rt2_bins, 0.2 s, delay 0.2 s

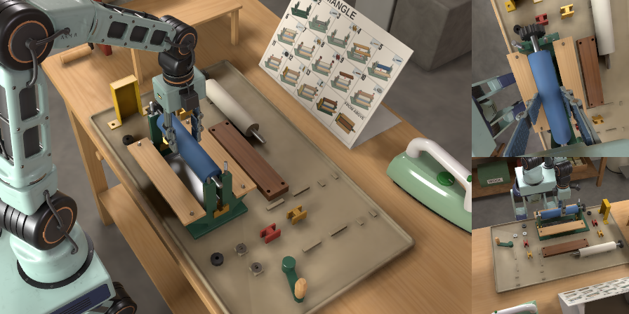R 392 100 178, 0 0 -100, 100 0 0, 47. Base. Camera -9 -695 1112, 37 55 -75, 83 -56 0

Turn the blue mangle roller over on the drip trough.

0 128 128 108 128 128 128 185 128 128 128
